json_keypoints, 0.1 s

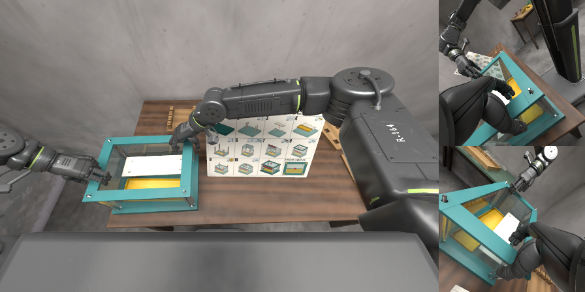R 403 110 192, -4 0 -100, -5 100 0, 53, tips 13 7 105, 20 72 105, 5 72 105, -8 34 53, -18 34 48. L 288 375 192, -3 -1 -100, -4 100 -1, 53, tips 12 -6 105, 20 -72 105, 5 -72 105, -8 -34 53, -18 -33 49. Base. Head 0 58. Camera 122 2 667, 52 0 -85, 0 -100 0
{"right": {"points": [407.6, 109.8, 312.1, 404.8, 73.4, 192.1, 401.5, 146.1, 192.2], "thumb": [13.1, 6.7, 104.9], "index": [20.3, 72.2, 105.5], "middle": [5.0, 72.0, 105.4], "ring": [-8.0, 34.3, 53.1], "little": [-18.5, 33.5, 47.7]}, "left": {"points": [291.5, 376.5, 312.2, 286.1, 412.1, 192.0, 289.0, 338.8, 192.6], "thumb": [12.2, -6.1, 104.6], "index": [20.0, -72.0, 105.3], "middle": [5.3, -72.1, 104.9], "ring": [-8.2, -34.3, 53.5], "little": [-18.0, -32.7, 48.8]}, "base": [0.0, 0.0, 0.000], "head": [0.000, 1.018]}

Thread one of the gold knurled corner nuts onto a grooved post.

{"right": {"points": [407.7, 109.9, 314.7, 404.9, 73.3, 194.8, 401.6, 146.3, 194.9], "thumb": [13.2, 6.1, 104.9], "index": [20.3, 72.4, 105.5], "middle": [5.0, 71.6, 105.4], "ring": [-8.1, 33.9, 54.7], "little": [-17.5, 32.7, 50.3]}, "left": {"points": [291.6, 376.5, 314.8, 286.1, 412.0, 194.6, 289.0, 339.0, 195.2], "thumb": [12.2, -6.0, 104.6], "index": [20.0, -72.3, 105.3], "middle": [4.9, -72.2, 105.3], "ring": [-8.2, -34.3, 54.6], "little": [-17.7, -32.7, 49.2]}, "base": [0.0, 0.1, 0.000]}
